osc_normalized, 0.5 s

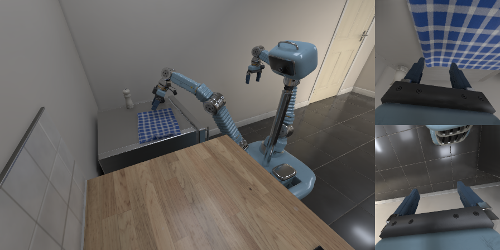R 425 -202 931, 0 0 -100, 0 100 0, 94. L 403 615 919, 11 50 -86, -96 27 3, 63. Camera -575 806 1405, 77 -33 -55, -41 -91 -4

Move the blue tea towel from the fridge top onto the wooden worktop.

[0.000, 0.000, 0.000, 0.000, 0.000, 0.000, -1.00, 0.124, -0.031, 0.034, 0.068, -0.061, 0.359, -0.27]
